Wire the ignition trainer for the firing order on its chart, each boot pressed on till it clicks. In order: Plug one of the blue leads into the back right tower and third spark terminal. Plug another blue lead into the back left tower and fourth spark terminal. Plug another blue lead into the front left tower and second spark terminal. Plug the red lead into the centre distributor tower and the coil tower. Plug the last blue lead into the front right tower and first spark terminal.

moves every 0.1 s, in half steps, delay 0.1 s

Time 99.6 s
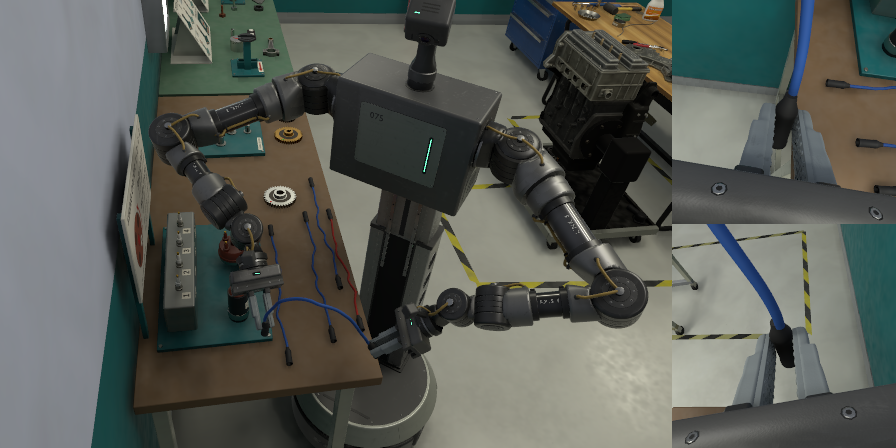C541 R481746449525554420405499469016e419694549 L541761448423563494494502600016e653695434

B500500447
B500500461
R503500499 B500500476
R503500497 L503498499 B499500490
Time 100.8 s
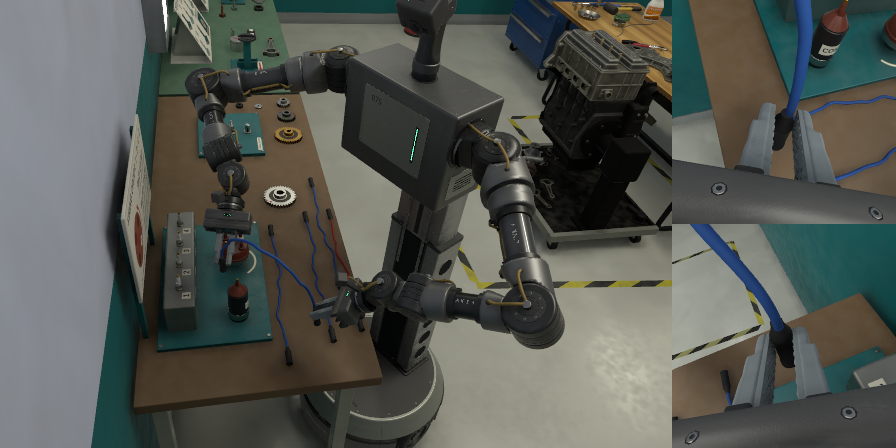C541 R454746498495554416400499506016e432694613 L509762476426564522530502595013e608695422

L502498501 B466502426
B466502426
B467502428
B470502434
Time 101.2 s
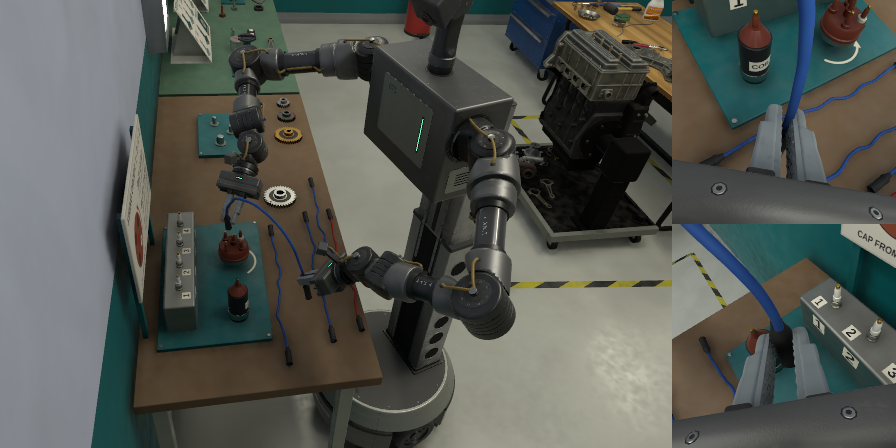C541 R452746536476554420404499528016e457694654 L501761502433564538551502586006e585695428

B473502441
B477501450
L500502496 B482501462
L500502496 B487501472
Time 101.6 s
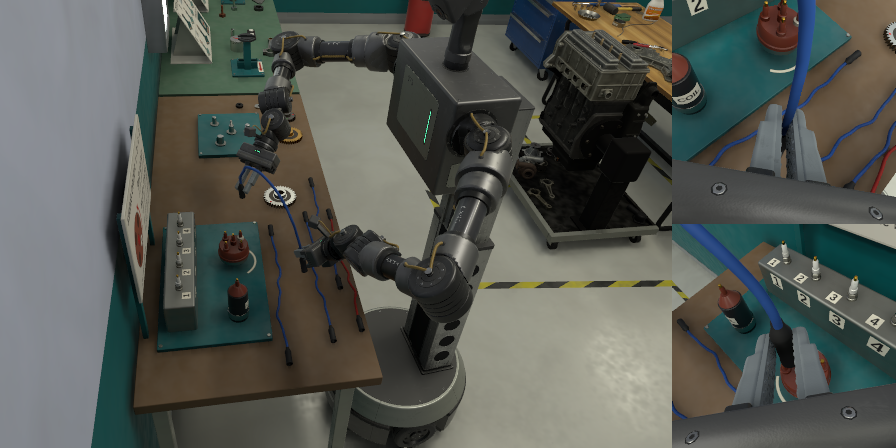C541 R457746567461554425411499545016e483694682 L499761525441564550566502575006e567695436

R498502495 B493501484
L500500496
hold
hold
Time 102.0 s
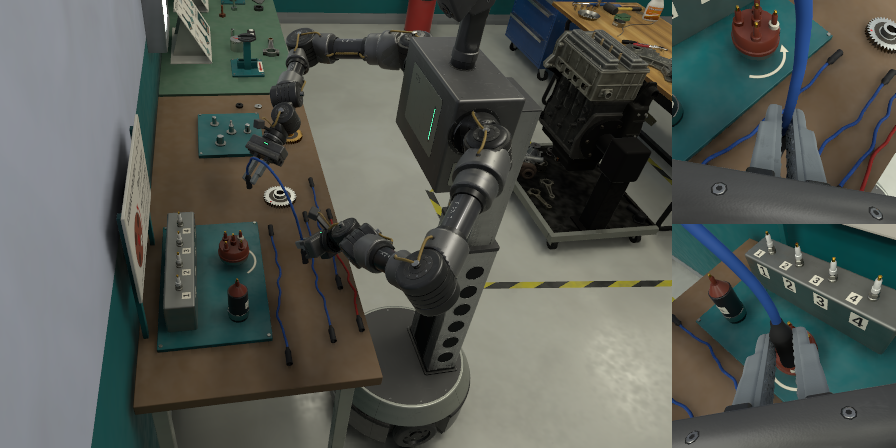C541 R460746576457554428414499550016e492694689 L500761531444564553570502571006e563695439

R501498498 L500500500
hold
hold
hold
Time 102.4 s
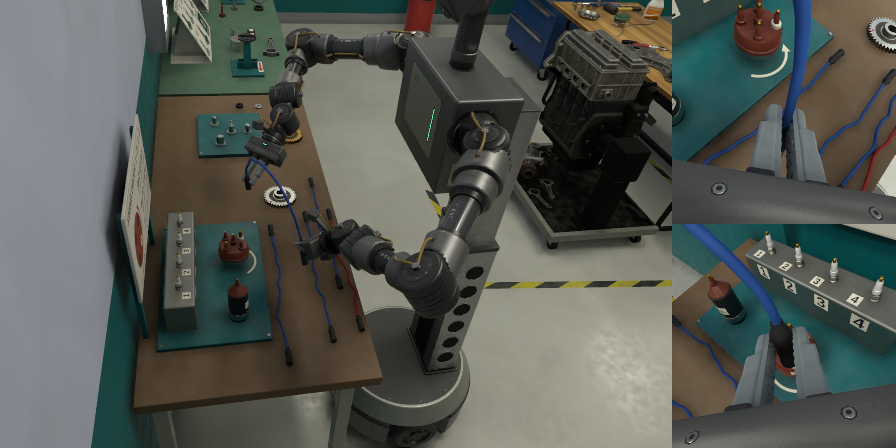C541 R460746575457554428414499550016e492694688 L499761531444563553570502571006e563695439

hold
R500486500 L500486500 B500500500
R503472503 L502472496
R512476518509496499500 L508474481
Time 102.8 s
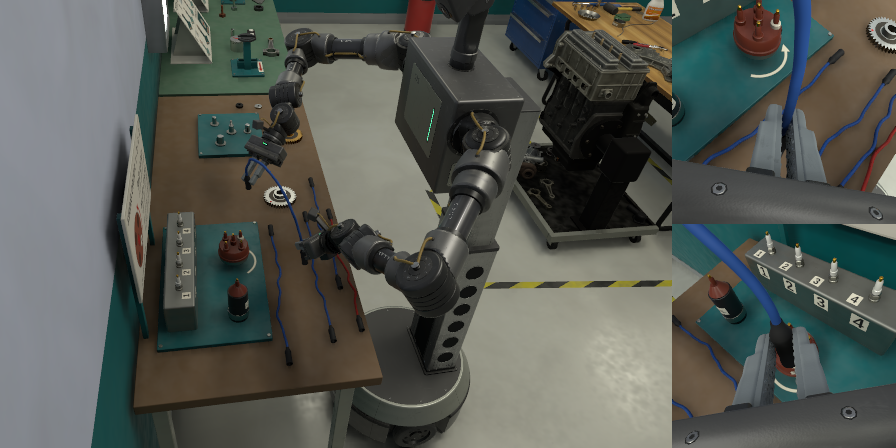C541 R459745575457554428414499550016e492693689 L499760531444563553570502571006e563695439

R521492534519492497500 L514488467
R525514538530486495500 L517510457494504498500
R528534537540480492500 L518530456490512494500
R527548535544478492500 L516546455479522489500
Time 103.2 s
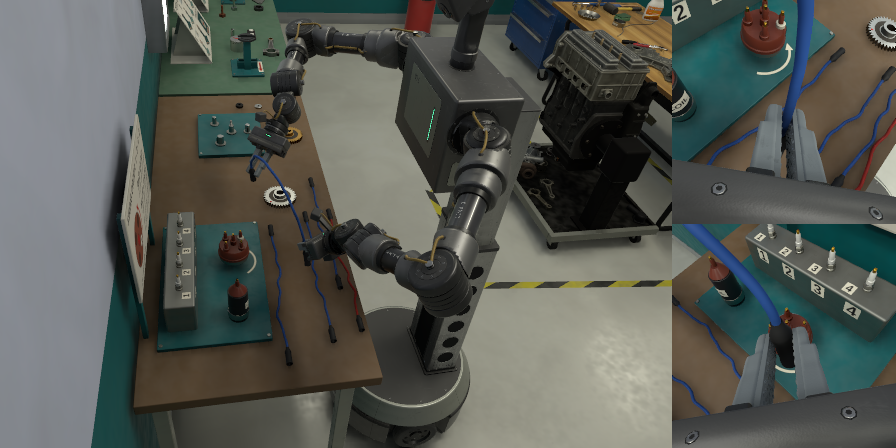C541 R463743581462563433411494545016e491685690 L502758525445565553571503571006e568691435

R522556535547478491500 L515554457469530485500
R523562533549478492500 L513556458462532482500
R526566532549480492500e473472424 L513556458460532482500e439470523
R527570528548480494500e473482413 L512558455460530482500e434474529
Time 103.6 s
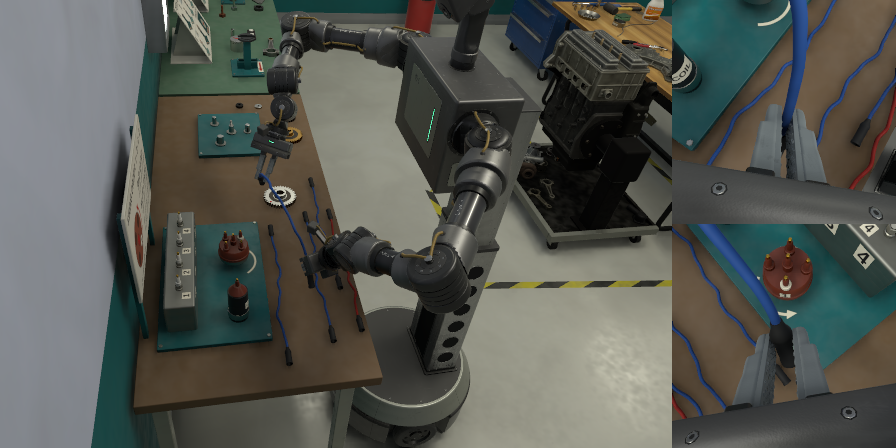C541 R469754588476585452404488526016e486678681 L505769515462579547584508554006e565687436

R529572525548480494500 L510560454457526483500e431488537
R531576524548482494500 L510560454457522483500
R530578523548482494500 L507560455459520483500
R532582522548482494500 L507562457458516485500
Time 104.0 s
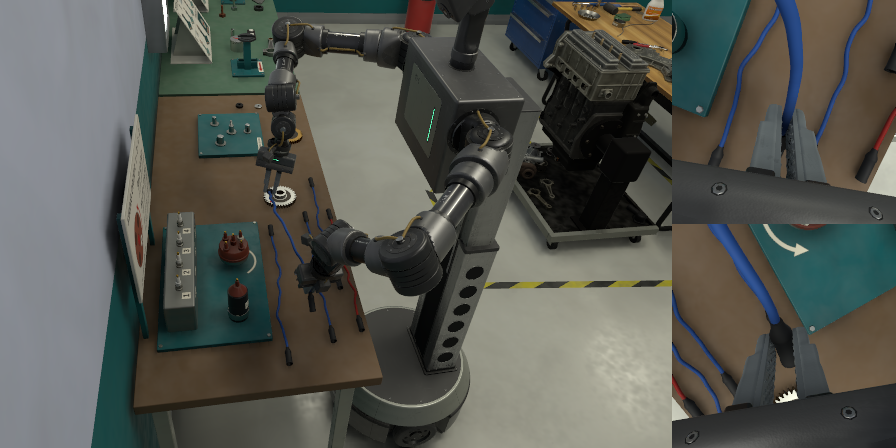C541 R475770594485597481401486508016e482677662 L507782506481594527594509534006e551684443

R533586520548482494500 L506564459458512485500
R536590519548484494500 L505570461459508483500
R536594517546484493500 L504572463462506482500
R533588514540486492500 L503568471467504485500
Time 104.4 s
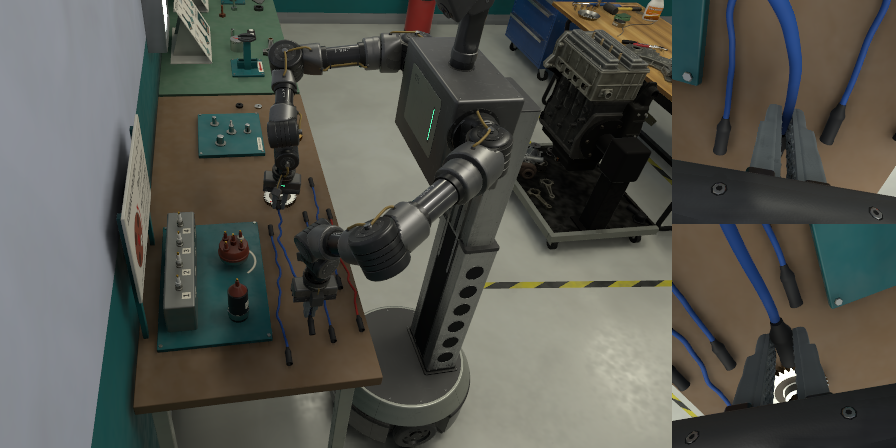C541 R481788599491598515401492491016e482686638 L509795497494600500597506522006e538688455

R529576509532490496500 L503558482474504489500
R521558506522492498500 L504544491481502492500
R516540504513494499500 L503530497489500495500
R510520502 L503516499
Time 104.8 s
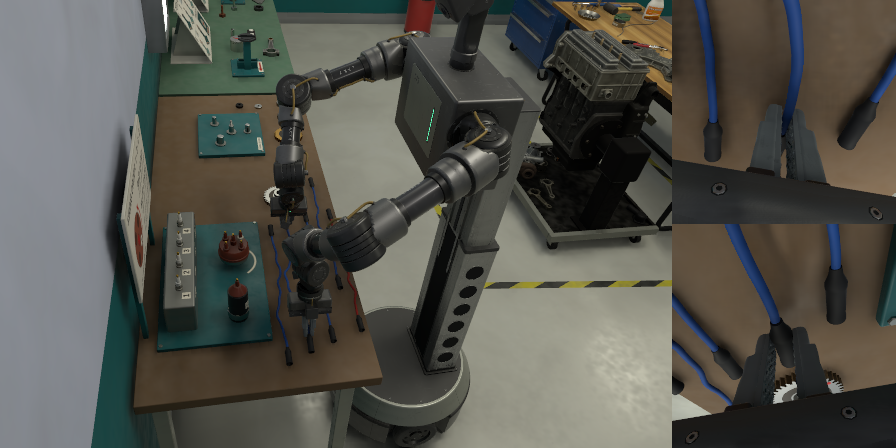C541 R487805601492592538402499482016e490700619 L509808491504598480598500519006e529697468

hold
L499500502
hold
hold
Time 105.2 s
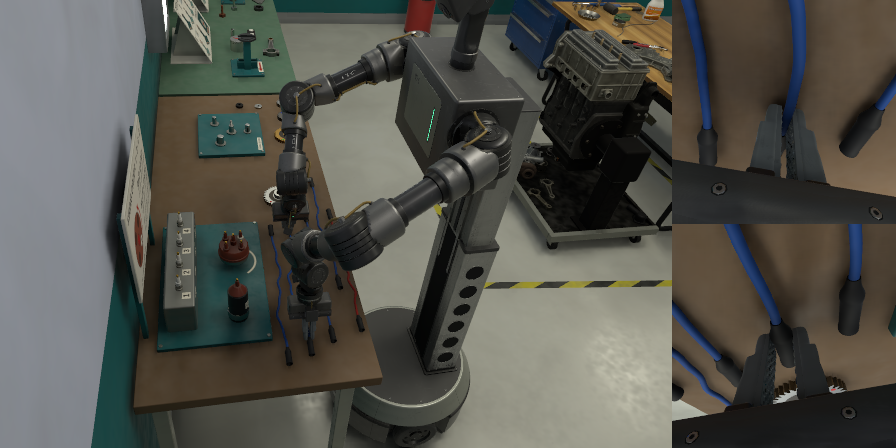C541 R488807601492591540402500481016e491702617 L510810491504598478598500519006e528699470

hold
hold
L500500500500500500525
hold
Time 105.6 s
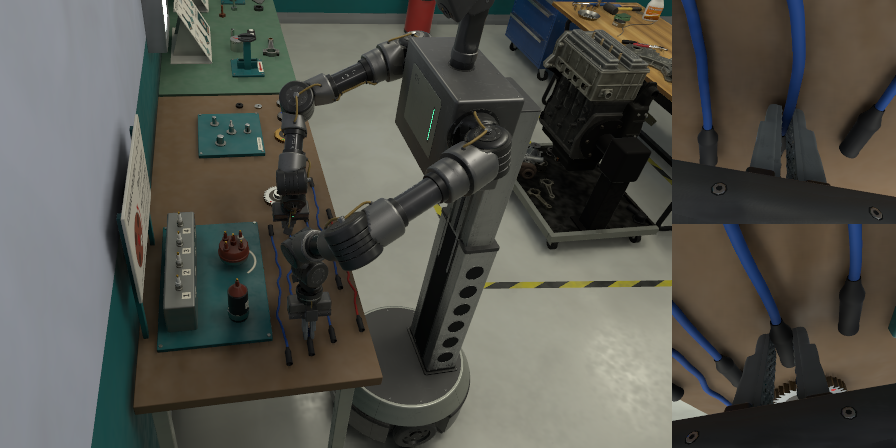C541 R488807601492591540402500481016e491702617 L509810491504598478598500519006e528699470

L500502500
hold
hold
L502498501
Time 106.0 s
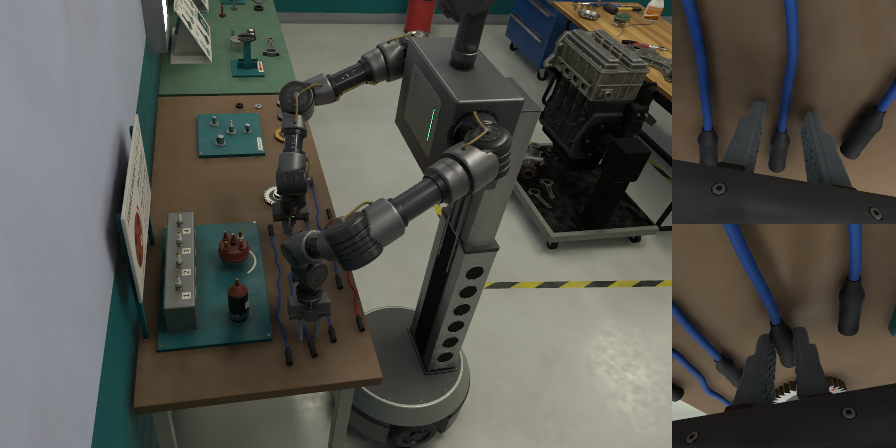C541 R488807601492591540402500481016e491702617 L509810491504598478598500519031e528699470

hold
hold
hold
L501492492500494500500
L504486484500488500500
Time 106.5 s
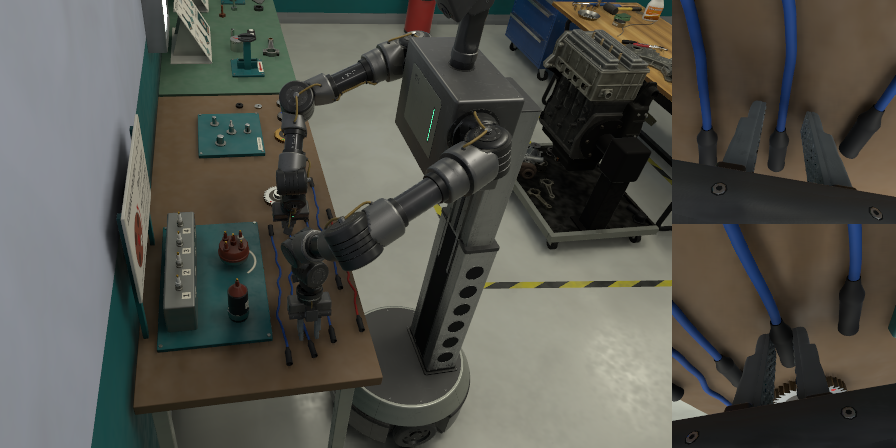C541 R488807601492591540402500481016e491702617 L510810491504598478598500519031e528699470

L509488473500484500500
L512496464500484500500
L510504465
L507510473
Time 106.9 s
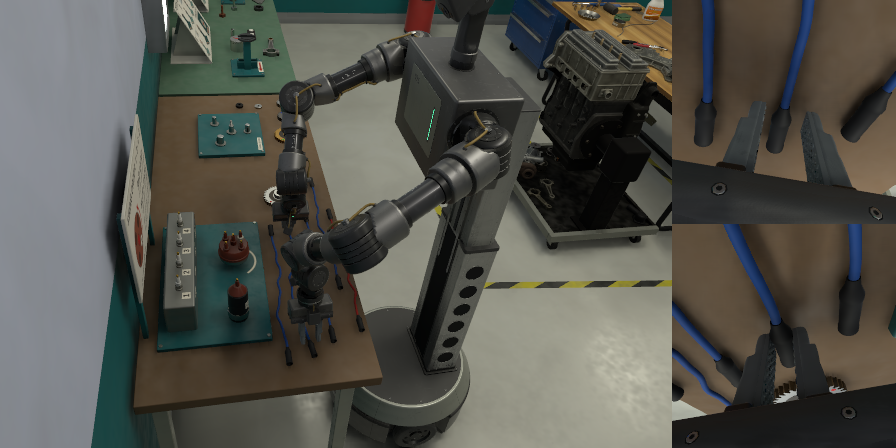C541 R488807601492591540402500481016e491702617 L511808486507598479596500529031e531697465

L506512485
L502510494
hold
hold
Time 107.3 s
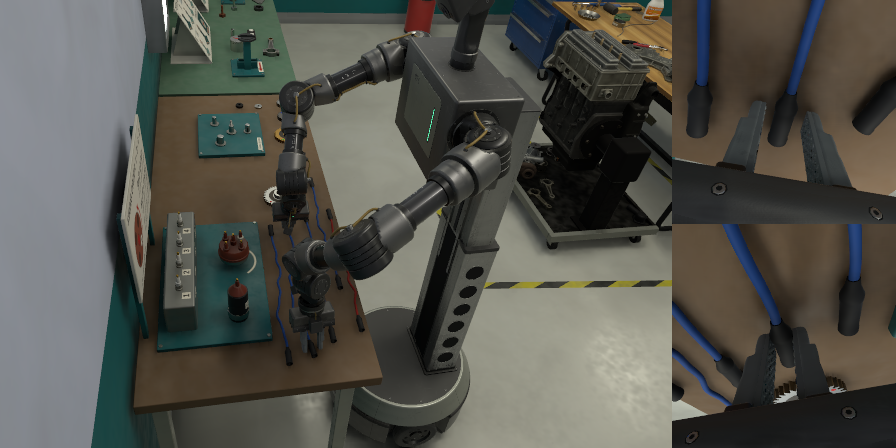C541 R488807601492591540402500481016e491702617 L512810482507598479595500530031e533698463

hold
L500500500500500500469
hold
hold
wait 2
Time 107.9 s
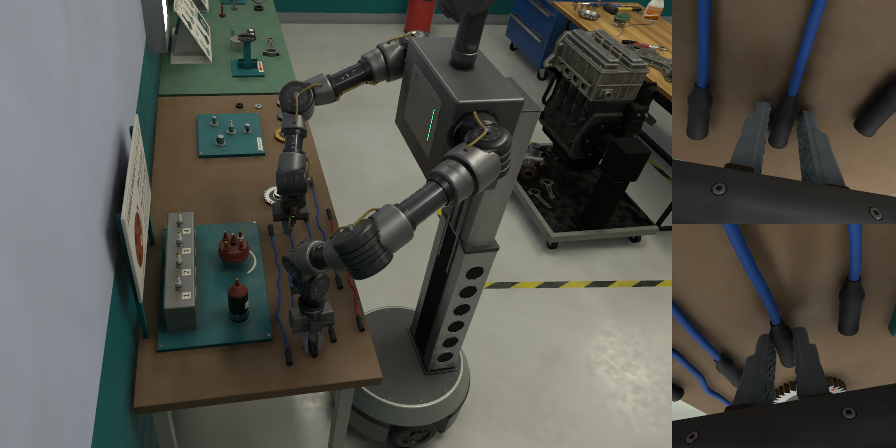C541 R488807601492591540402500481016e491702617 L512811482507598479595500530017e533698464

hold
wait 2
R500488500 L499480502e494482500
R498472499 L497458503
R493456495494502500500 L493436508503496503500
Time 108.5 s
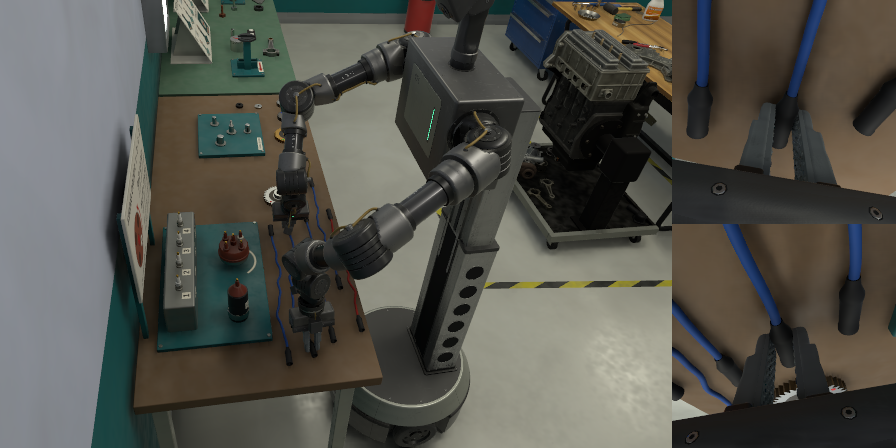C541 R488806601492591540402500481016e491702617 L512809482507598479595500530016e532697463

R489446491486502498500 L486420514508492507500
R481436484475502498500 L466404525516486515500
R472432473464504498500 L448396537521480522500
R462434465458506498500 L430400549527476528500
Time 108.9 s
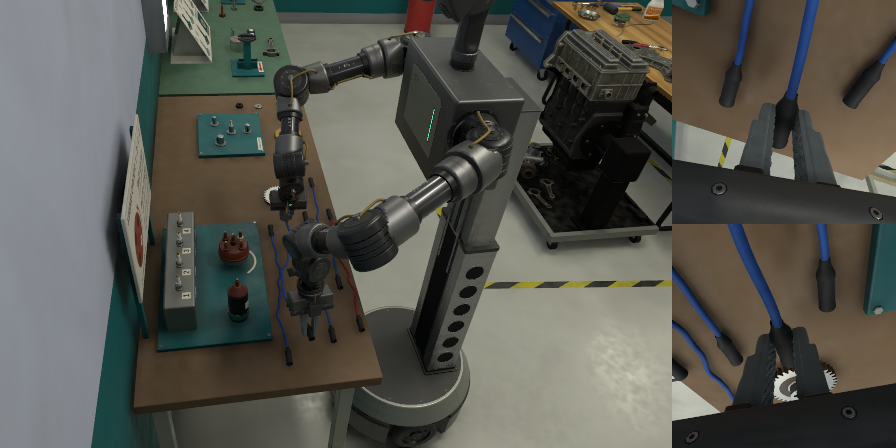C541 R486795599493595530402498482016e486692625 L508793485501599485593504536016e534685457

R456440460453506498500 L418412559530474532500
R454448460450506497500e487468601 L410426563532474532500
R453454457450508497500 L405436565533474535500
R451460456450508497500 L401446568533474537500e507506494
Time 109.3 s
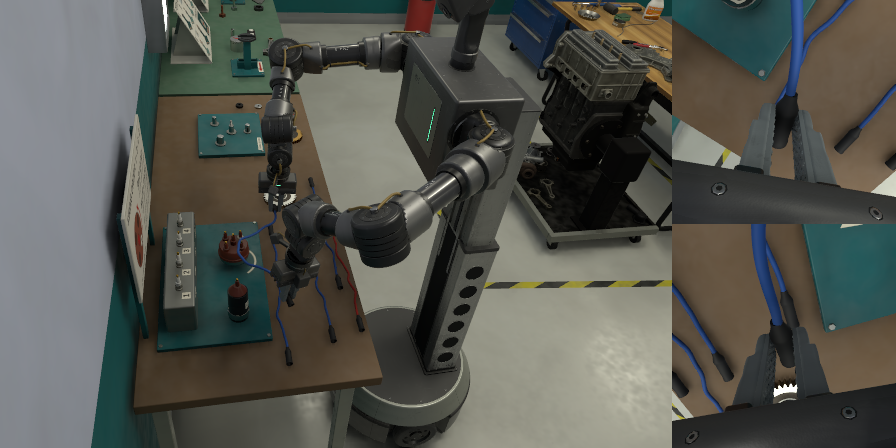C541 R477782591495600498401494487016e481682645 L491773497480598504583514555016e539677452

R450466458449508499500 L399452569533476537500e499516502
R450470458449508499500 L394458569533478537500e495528507
R452474459449508499500 L394466569532478539500e490540515
R450476458449510499500 L390470570532478539500e484550524
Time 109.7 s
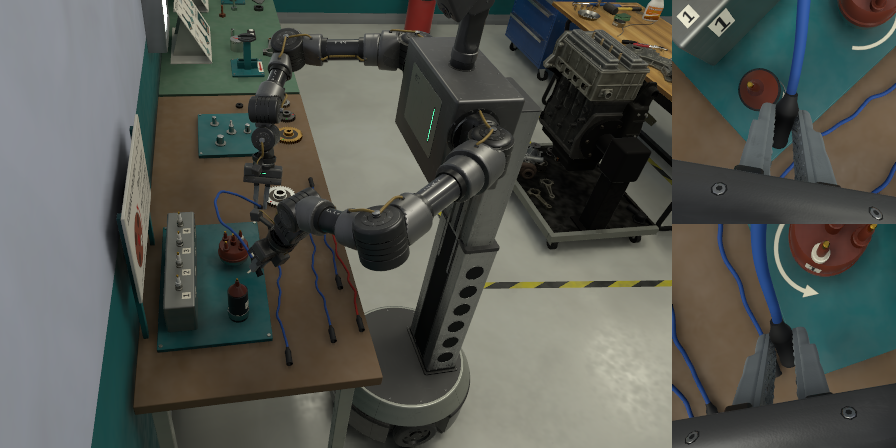C541 R467774582495593463400493496016e482684663 L469763511454586520567518572016e539680452

R451482461450510497500 L390476570534480540500e481560531
R451484461451510498500 L390482570534482540500
R453488462451510499500 L390486570532482539500
R454492460452512500500 L387492571534484540500
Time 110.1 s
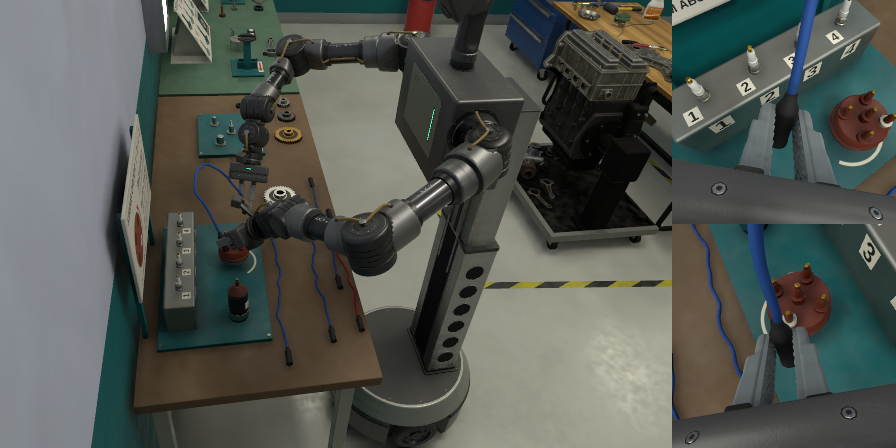C541 R456769573493573432400495505016e486694672 L446757526429564530550515585016e534692459

R455498462453512498500 L388498569534484540500
R462504467460508499500 L403506558530486534500
R470510473470506501500 L421510546524488527500
R479512478484506502500 L446512532516492519500
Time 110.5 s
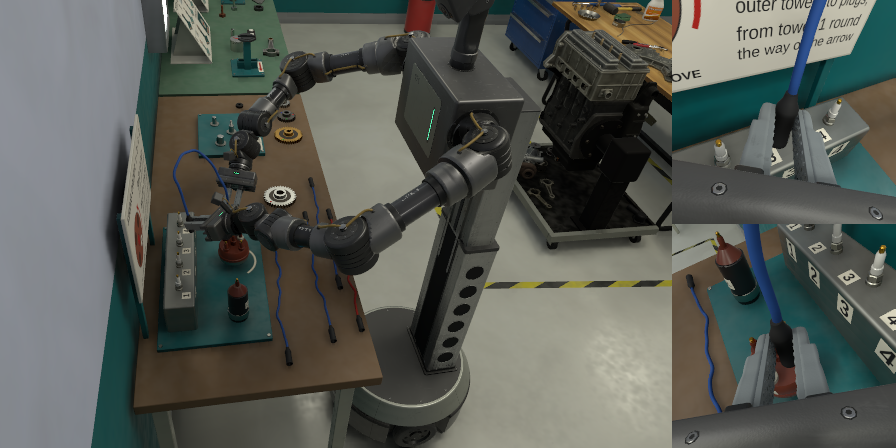C541 R446768565488548413401499513016e490708672 L422756540413535533537505593016e527708477

R488512482494504500500 L466512521511494515500
R496508490 L484508508
R502504496500500500500 L497506503501500503500
hold
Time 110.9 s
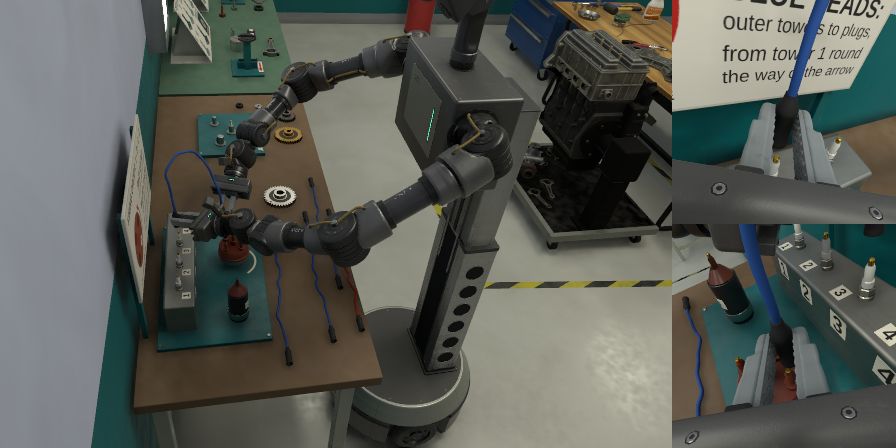C541 R443770562486541410401500516016e492713667 L413758545408523532533500595016e525716490

hold
hold
hold
R505504498 L502506505
R508510497497498501500 L503512508501500503500
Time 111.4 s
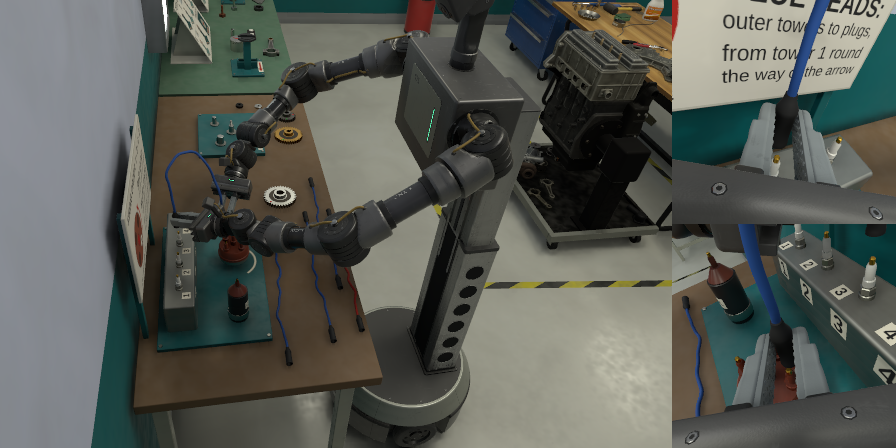C541 R443770562485541410401500516016e492713667 L413758545408523532533500594016e525717490

R508516497 L504516506
R504518500 L503518503
R502516501 L502516501
R500514500 L500514500
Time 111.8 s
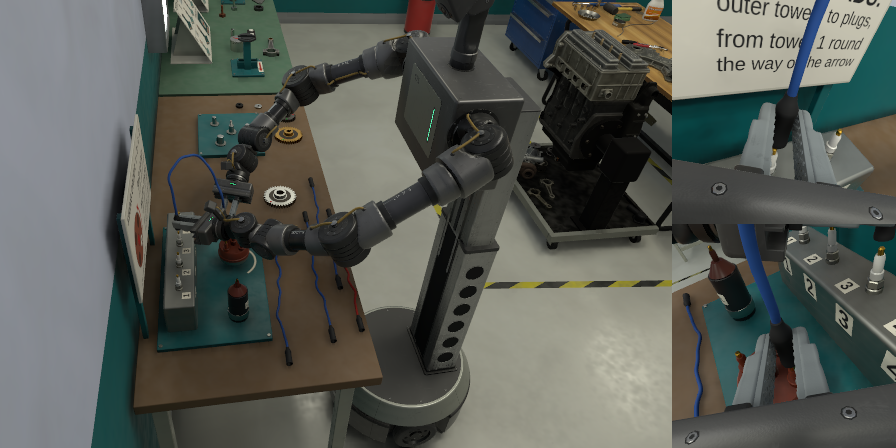C541 R444774561486540409401500515016e492715666 L414762546408521532533500594016e526719492

R500514500 L500514500
R500516500 L500516500
R500518500 L502518501
R500520500 L502520501
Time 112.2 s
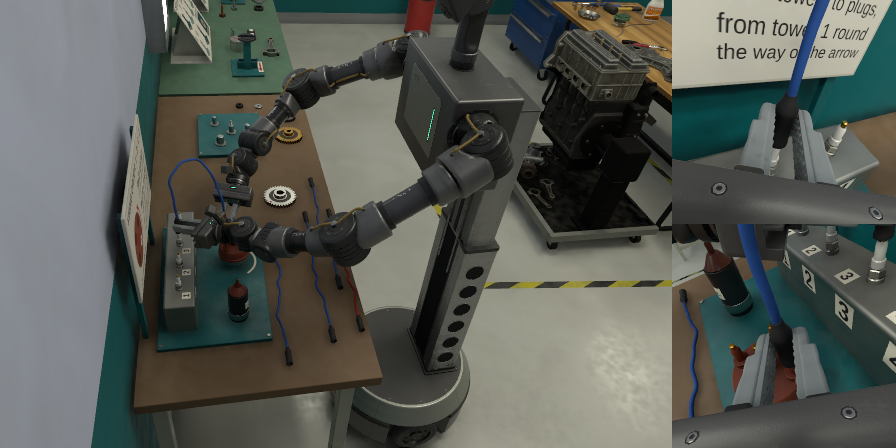C541 R444777561486540409401500515016e493717665 L414765546408521532533500594016e526721495

R503520499 L500520500
R500520500502500501500 L500522500499500497500
R500526500504500500500 L502524501
R500528500 L502528501498500495500
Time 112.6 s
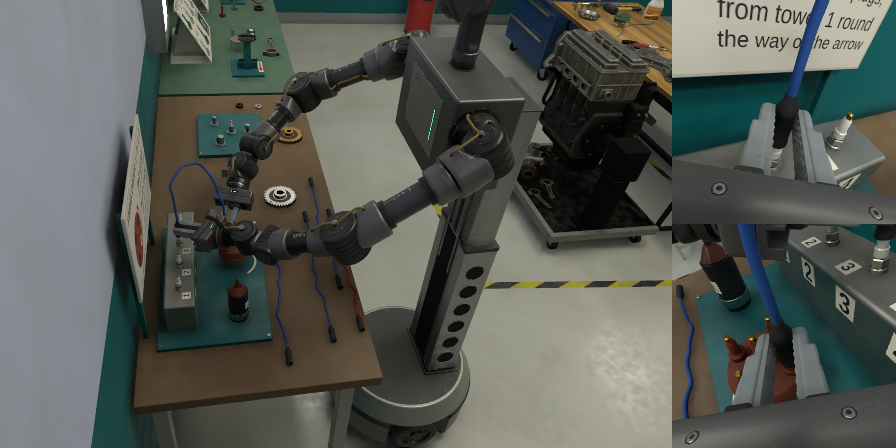C541 R444780561486539409401499515016e494719663 L414768546408521532533500594016e526723498

R500530500505502498500 L502528501499500493500
R500532500 L502532501
L502532501
R499528502508500497500
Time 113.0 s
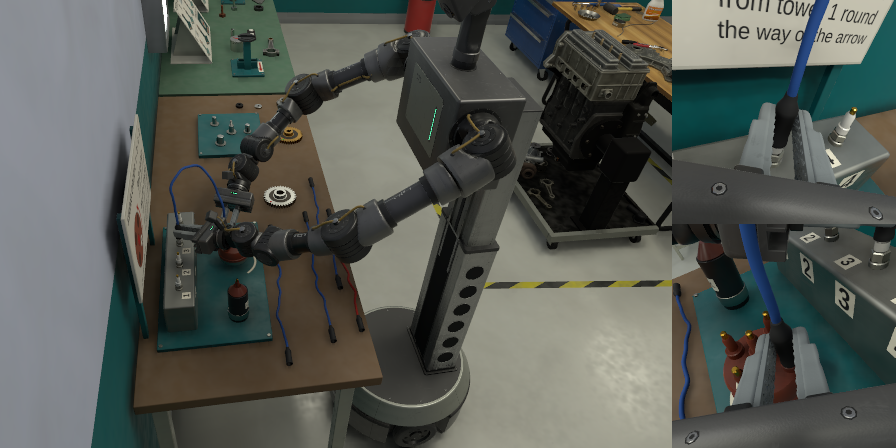C541 R444782561485539409401499516016e494720661 L414770546407521531532500595016e527724500

hold
hold
R500516500503500497500 L502514501500500496500
R500506500501500498500 L502506501501500498500
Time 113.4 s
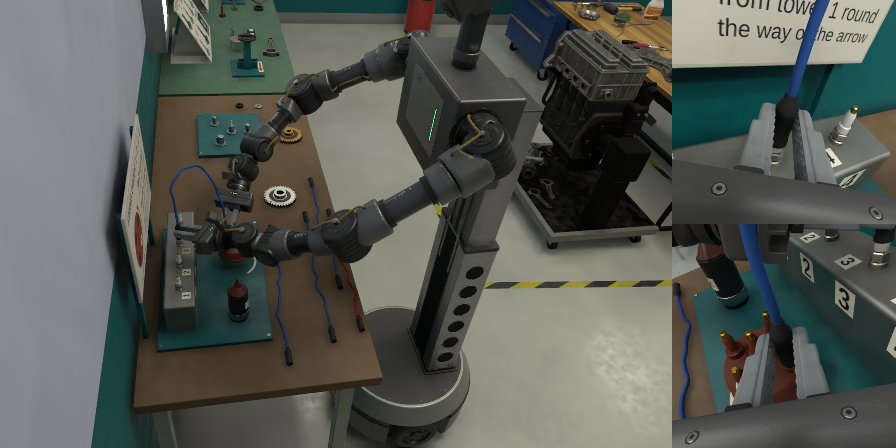C541 R444782561485539409401499516016e494720661 L414770546407521531532500595016e527724501

R500500500 L502502501
R500498500 L502498501
R500496500 L502496501
hold
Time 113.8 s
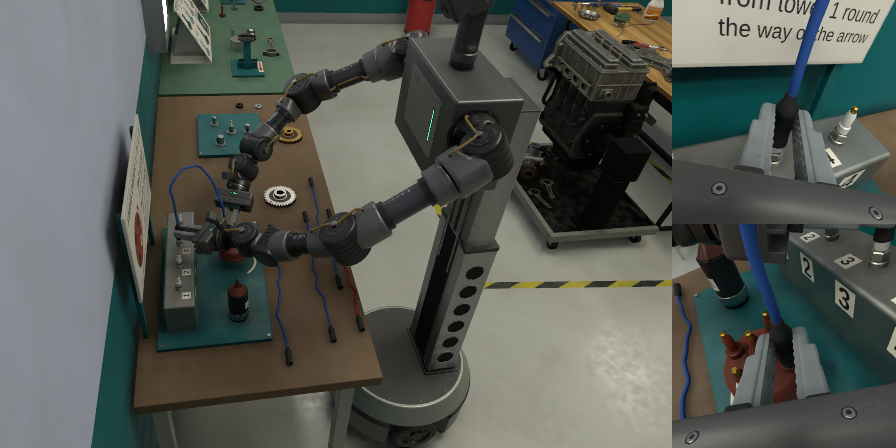C541 R444782561486540409401500516016e494720663 L414770546407521531532500595016e527724499

hold
R500498500500500500514 L502498501500502500514
R500498500500500500507 L502498501500502500507
R500500500 L502500501
hold
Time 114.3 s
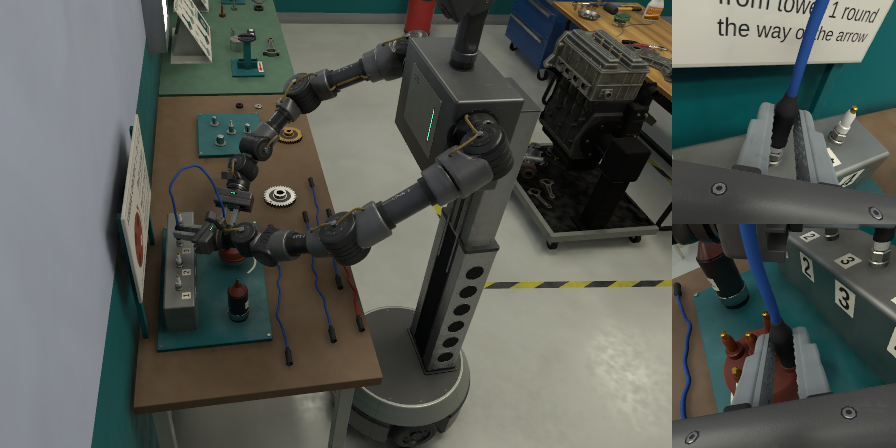C541 R444781561486540409401500516024e494720663 L414770546408522532533500594025e527724499

hold
hold
hold
hold
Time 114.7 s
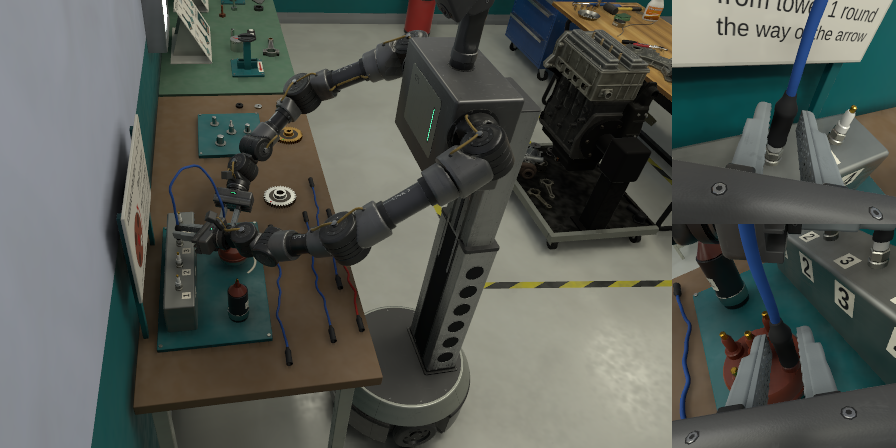C541 R444782561486540409401500516023e494720662 L414770546408522532533500594023e527724499

R504498517 L517498494
R506496533 L532492485
R506496528502500501500 L533478466498500499500
R508498512504498500500 L529462449495502496500
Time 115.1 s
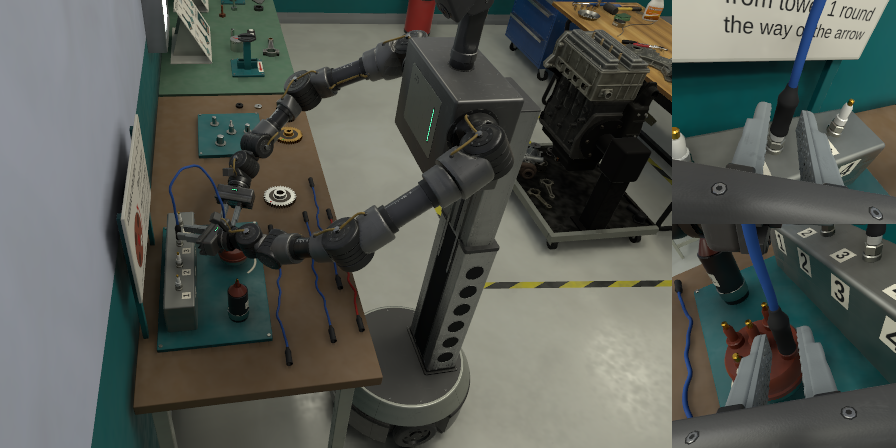C541 R445781565486540410401500516023e495719666 L418769544408522532533500595023e528724493

R510504508515496500500 L538454427487508488500e516432390
R511510511526492500500 L551454411478514480500e519406378
R514512514534490501500 L563462403469518475500e528392382
R515514517540490501500 L574476407465522469500
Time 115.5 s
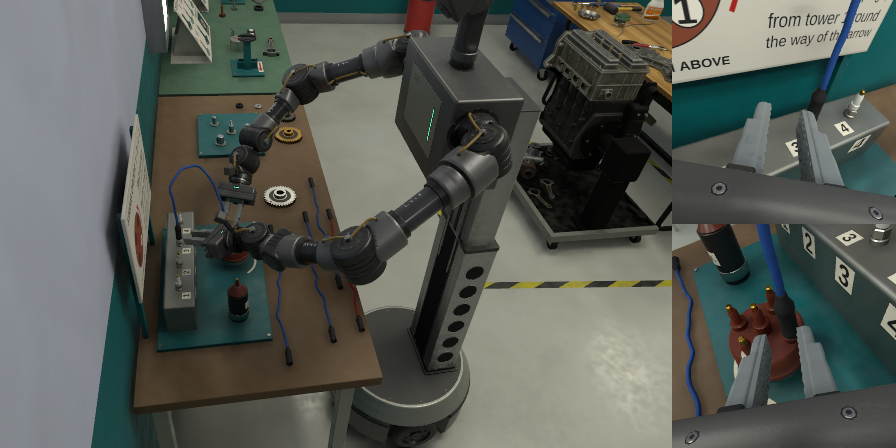C541 R447782568489552415401498512023e493714668 L427760528413535534539508592023e532711472

R516514519545490501500 L578492419462522465500
R513514520545490501500 L576504425460522465500
R513514522545490501500 L573516431460522465500
R514516523545490501500 L574524435460522465500
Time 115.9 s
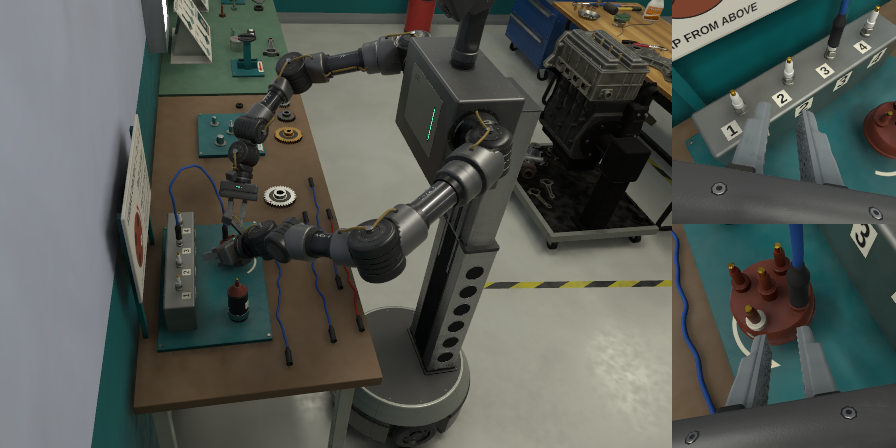C541 R450785572494576435400494503023e487703663 L444758511430563533556521580023e538690455

R517514522546492504500 L574530439460522465500
R519514523544492503500 L573534441460522465500
R522514526545492501500 L572540445460522465500
R524514527545492501500 L571546447459522464500e473466524
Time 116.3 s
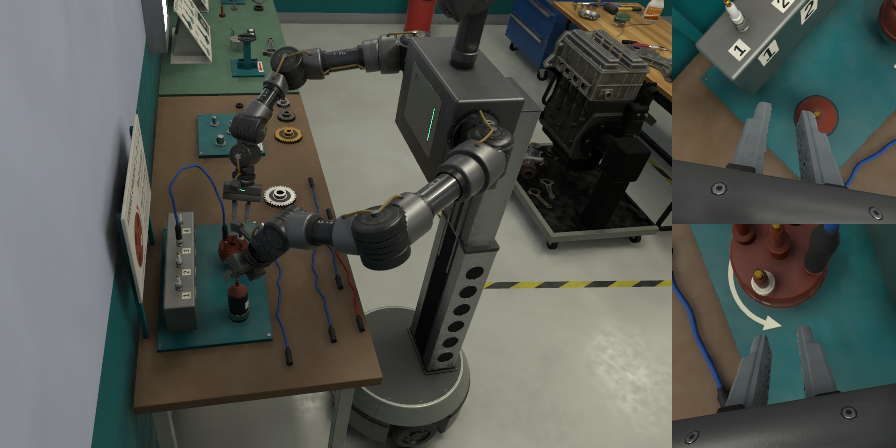C541 R453789577495593463400493495023e483694652 L459765498453586521573525563023e539679452

R524514527544494503500 L570550449460522466500e466474531
R525514528545494501500 L570552451460520466500
R531514530547494502500 L571558453459520464500
R535516531546496504500 L570562455459520464500e458526550
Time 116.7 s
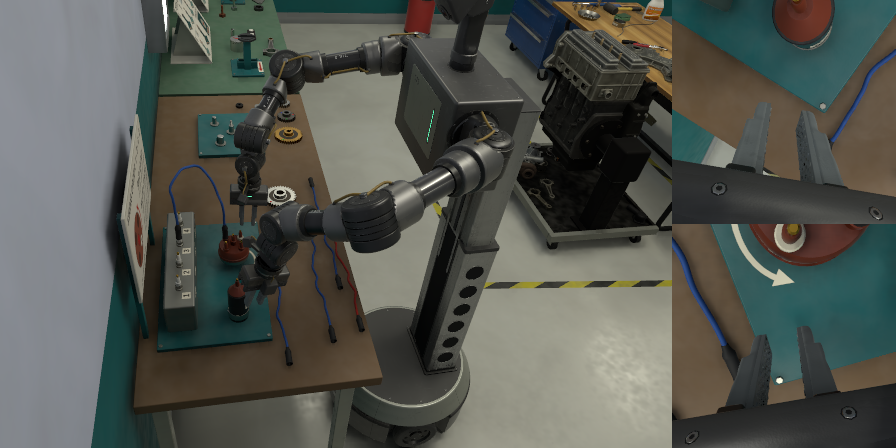C541 R459792583495600494401495487023e483690637 L474776487477597499587521544023e534674457

R542520534544496503500 L570570455460520466500e466546547
R548522537543496500500 L569572459462520467500e473564545
R548524535539496501500 L564570465464518470500e473570551
R547526532532498500500 L555564475471514475500
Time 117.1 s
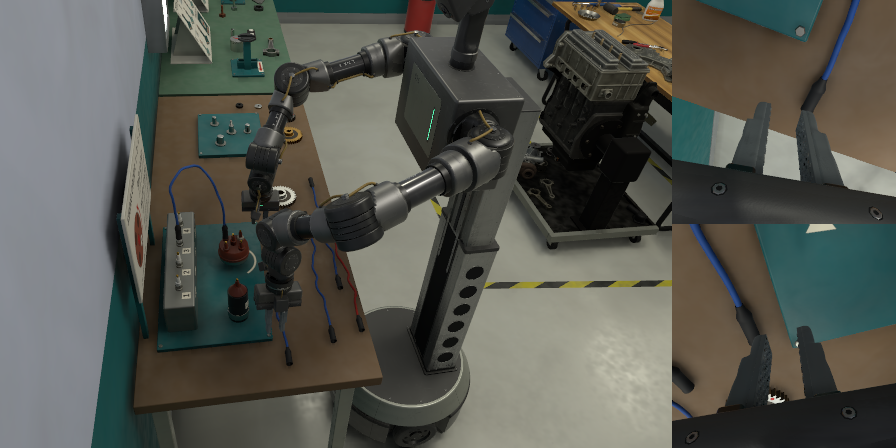C541 R467796591493596525402497483023e487691620 L489790478498596474596508526023e527682466

R541522527523500501500 L541550484479510483500
R531518519515500500500 L527534492486506488500
R518510509 L514516497491504494500
L504506500
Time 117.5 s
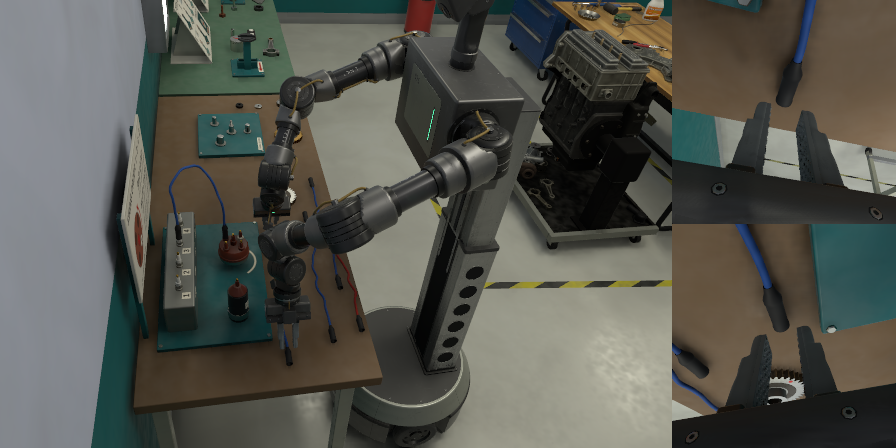C541 R475800596493592540402500482023e491696612 L497800475507592461598500518023e523692474

hold
hold
R503510499500500500508 L499508502500500500508
R503520499 L499518502
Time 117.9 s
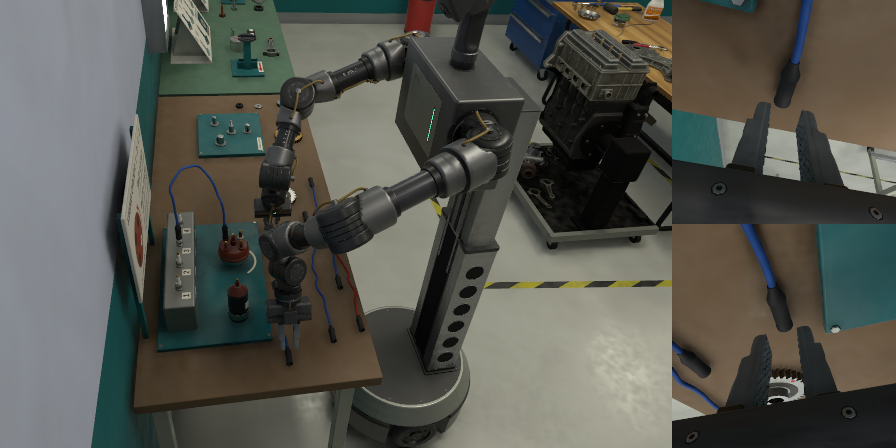C541 R475800596493591540402500482023e492697612 L497801475507591460598500518023e523693475

R501530498 L499528502
R500534500 L499532502
R503532499 L499532502
R501524498 L499526502
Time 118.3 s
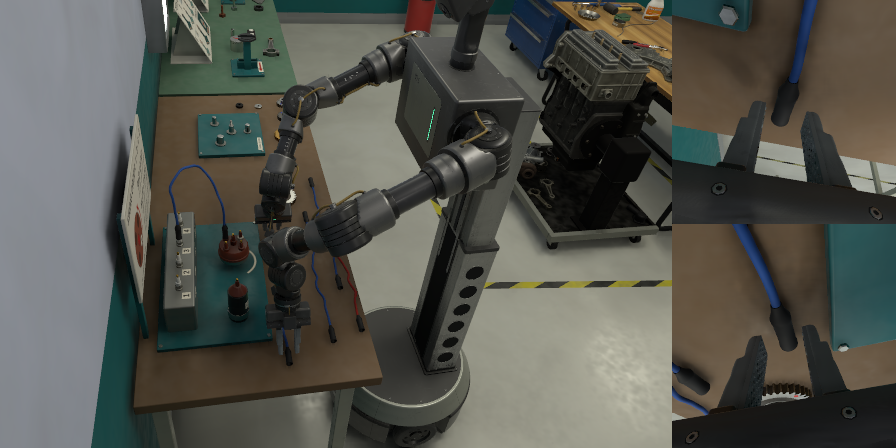C541 R475807596493591540402500482031e494702610 L497807475507591460598500518031e523697477

R500516500 L500516500e506522500
R500510500 L502510501e508520497
R500506500 Le506510496
hold
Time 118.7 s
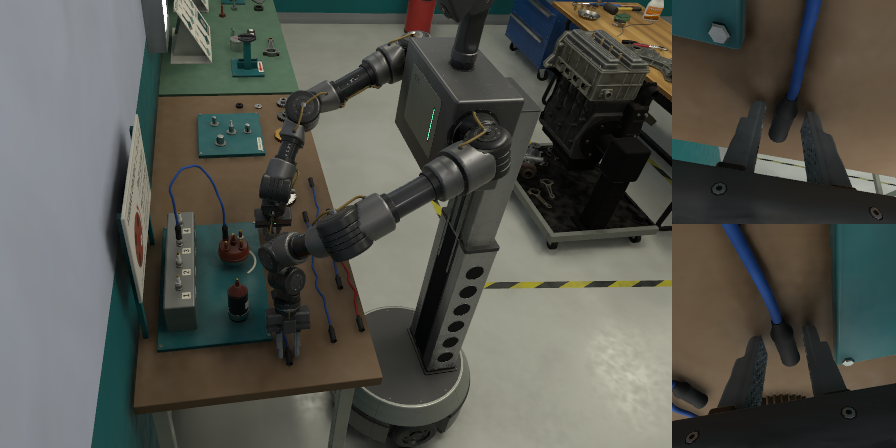C541 R475810595493591540402500482031e496705609 L497810475507591460598500518031e524702478

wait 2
R500498500500502500469 L500500500500498500469
hold
R500500500
hold
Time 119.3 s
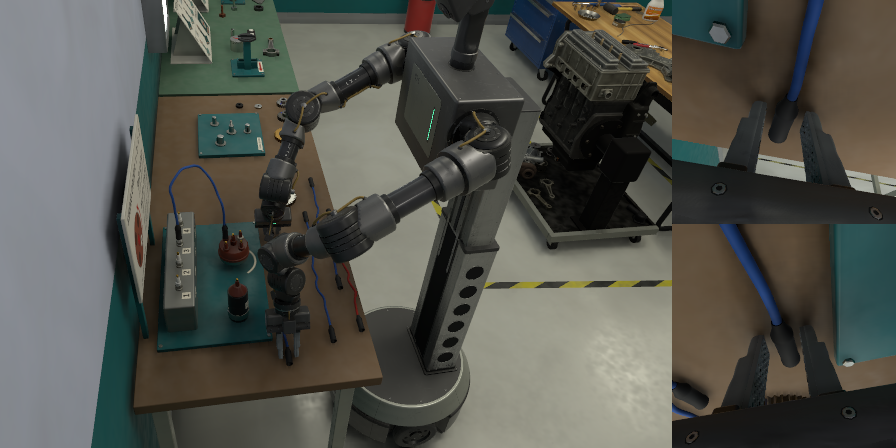C541 R475810596493591540401500483020e496705609 L497810475507591460598500519023e524702478

hold
hold
hold
L500498500
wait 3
R500484500 L499482502
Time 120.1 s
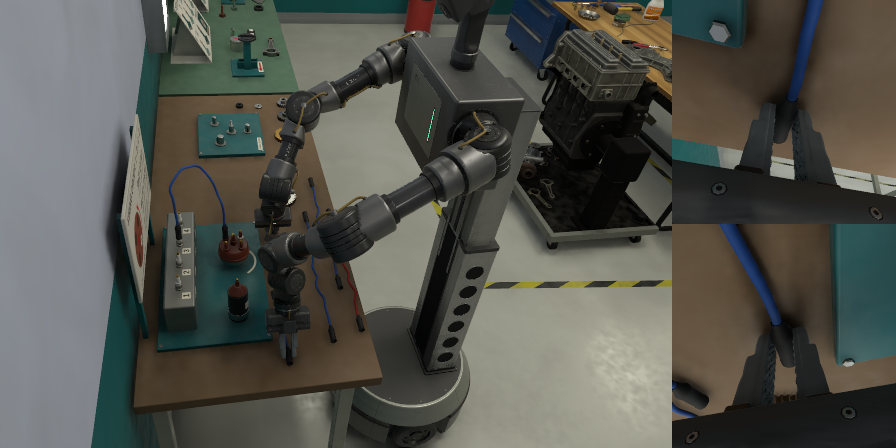C541 R475810596493591540401500483016e496705609 L497810475507591460598500519016e524702478

R498462499497500501500 L496464505504500502500
R489440495490504504500 L489446517513498505500
R482426491480508507500 L484436530524496510500
R473418482468514509500 L474434548533494515500
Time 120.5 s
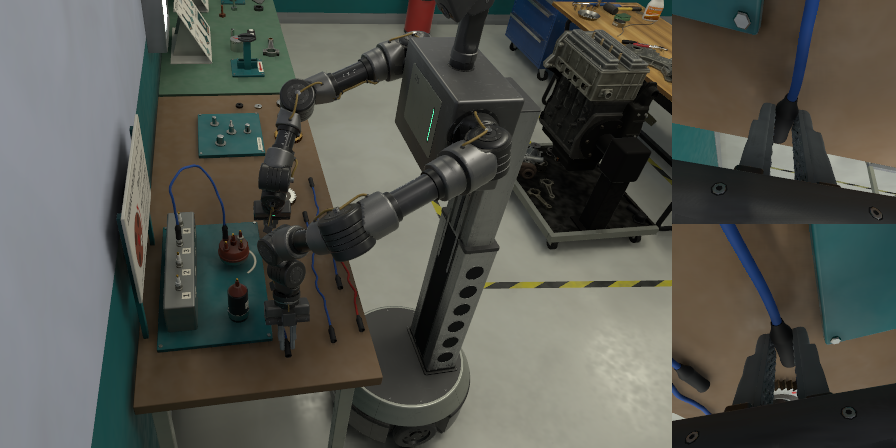C541 R474801595491593535401497485016e492699613 L495802478505594466598502519016e525696474

R462414476459518511500 L466436562540494518500
R456420471455520514500 L461444569544492518500
R452428470454520514500 L458450571546490519500
R448438468454520514500 L458458571544490518500
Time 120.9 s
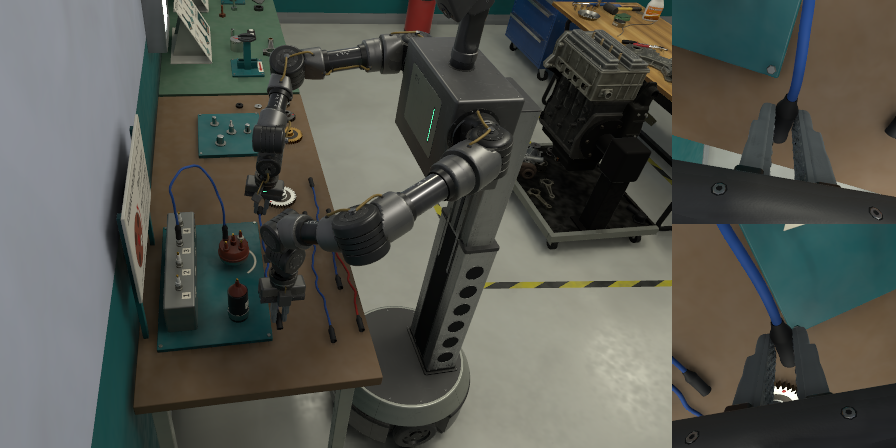C541 R466784589485599508401485500016e483684632 L488789491494600494596508526016e531687462

R444442467454520514500 L457460573544490520500
R444448469454522514500 L459464574544490520500
R442450468453522515500e501498576 L459466574544490518500
R442454468453522515500 L457466573543488517500
